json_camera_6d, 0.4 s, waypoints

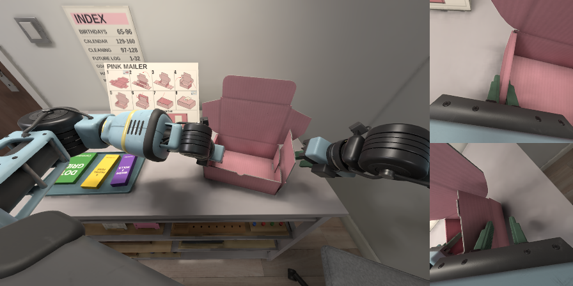R 250 52 433, -18 18 97, 88 48 7, 34. L -13 51 533, 15 26 95, 96 20 -20, 9. Base. Camera 427, 0 -74 -67
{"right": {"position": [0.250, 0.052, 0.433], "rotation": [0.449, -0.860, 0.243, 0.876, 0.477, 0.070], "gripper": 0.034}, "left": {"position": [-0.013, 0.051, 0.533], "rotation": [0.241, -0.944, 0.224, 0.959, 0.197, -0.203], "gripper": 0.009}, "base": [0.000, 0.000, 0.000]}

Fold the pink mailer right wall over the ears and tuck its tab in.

{"right": {"position": [0.220, 0.057, 0.450], "rotation": [0.443, -0.863, 0.243, 0.879, 0.471, 0.073], "gripper": 0.075}, "left": {"position": [-0.014, 0.058, 0.539], "rotation": [0.244, -0.941, 0.234, 0.959, 0.199, -0.200], "gripper": 0.000}, "base": [0.000, 0.000, 0.000]}
